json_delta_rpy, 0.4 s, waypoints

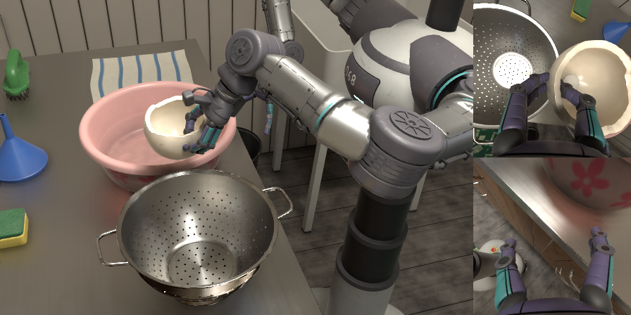R 256 -203 27, 64 42 -64, 70 -66 27, 83, tips 0 -50 96, 8 49 97, -8 49 97. L 436 91 212, 55 -9 -83, 19 -95 23, 3, tips 0 7 95, 8 -7 96, -8 -8 96. Camera 525 685 665, -21 -75 -63, -97 26 1

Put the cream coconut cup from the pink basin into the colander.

{"right": {"position": {"x": -0.1, "y": -0.1, "z": -0.1}}, "left": {"position": {"x": -6.8, "y": 113.7, "z": -9.3}, "rotation": {"roll": 0.2, "pitch": 1.9, "yaw": 7.1}, "grip": 0.00, "thumb": {"thumb_x": 0.0, "thumb_y": -24.1, "thumb_z": -18.0}, "index": {"index_x": 0.0, "index_y": 19.5, "index_z": -12.4}, "middle": {"middle_x": 0.0, "middle_y": 23.0, "middle_z": -14.0}}}
